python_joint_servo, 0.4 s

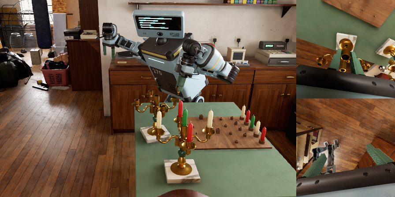R joints 157 84 -91 127 -63 115 -130, 321 -388 234, 0 0 -100, 0 -100 0, 110. L joints -43 101 106 93 99 -108 -10, 457 507 254, 21 -11 -97, 45 89 -1, 24. Torso joints 367. Base. Camera 1361 1377 702, -58 -72 -38, -78 63 1
right.servo_j([2.744, 1.458, -1.585, 2.224, -1.097, 2.013, -2.267])
right.gripper.move(0.110)
left.servo_j([-0.756, 1.756, 1.846, 1.629, 1.723, -1.891, -0.166])
left.gripper.move(0.024)
torso.move(0.367)
base.move(0.000, 0.000, 0.000)

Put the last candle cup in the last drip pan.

right.servo_j([2.743, 1.459, -1.585, 2.223, -1.097, 2.013, -2.268])
left.servo_j([-0.786, 1.762, 1.807, 1.629, 1.713, -1.820, -0.198])
left.gripper.move(0.000)
